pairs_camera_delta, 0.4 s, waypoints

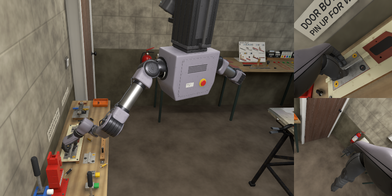R 350 -223 1924, -5 88 46, -46 -43 77, 96, tips 15 -12 123, 26 105 124, 5 106 125, -16 106 122, -40 102 103. L -488 329 1474, -7 89 45, 99 1 14, 16, tips 15 -31 124, 22 -62 126, 5 -62 125, -11 -41 63, -27 -38 57. Base. Camera 1892, 5 -88 -46

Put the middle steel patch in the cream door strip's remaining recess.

R: position x=+0 y=+0 z=+0 | L: position x=+45 y=-11 z=-17 rotation rx=+0.1 ry=+0.2 rz=-0.3 grip=+14 thumb thumb_x=+0 thumb_y=+7 thumb_z=+0 index index_x=+1 index_y=-7 index_z=+0 middle middle_x=+0 middle_y=-7 middle_z=+0 ring ring_x=+0 ring_y=+1 ring_z=+3 little little_x=+0 little_y=+1 little_z=+2 | base forward=+0 left=+0 turn_left=+0.0
